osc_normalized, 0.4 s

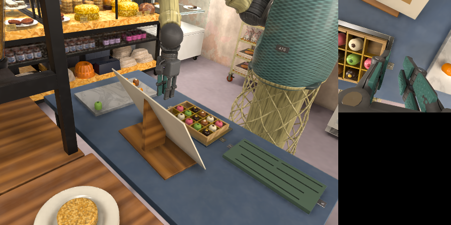R 711 -269 89, 0 0 -100, -12 -99 0, 28. Camera 1456 272 586, -69 -48 -54, -61 78 10

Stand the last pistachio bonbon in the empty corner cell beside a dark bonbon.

[0.343, -0.461, -0.001, 0.000, 0.000, 0.000, 0.50]
